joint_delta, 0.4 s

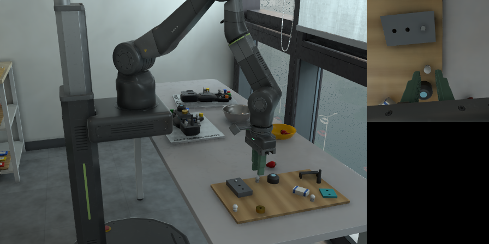R joints 45 61 86 0 33 -48, 371 -408 57, 0 0 -100, -4 100 0, 24. Torso joints 525. Base. Camera -165 -1411 637, 26 90 -35, 96 -28 0

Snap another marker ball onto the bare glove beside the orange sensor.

R500529493500478500500 B500500500
